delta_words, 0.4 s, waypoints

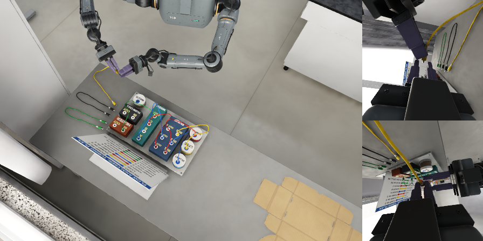R -306 1332 925, 51 58 -64, 78 0 63, 11. L -271 1344 906, -78 0 -63, -1 100 0, 20. Base. Camera 2249, 4 91 42, 100 -4 0

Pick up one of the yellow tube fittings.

R right 0 tipaway 0 close 11 L left 8 near 7 tipaway 0 B500500500
